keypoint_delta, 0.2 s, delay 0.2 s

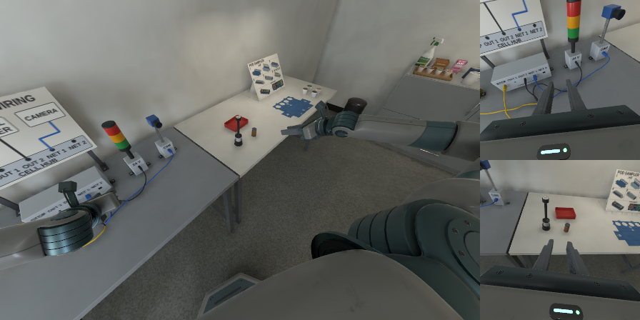R 224 463 621, -51 57 64, 78 0 62, 34. L -476 498 298, -44 57 69, 84 -1 54, 32. Base. Head -26 47. Camera 680, 0 73 68, 100 0 0

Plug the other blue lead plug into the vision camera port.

R500500501 L498499494499501500499501500 B500500500
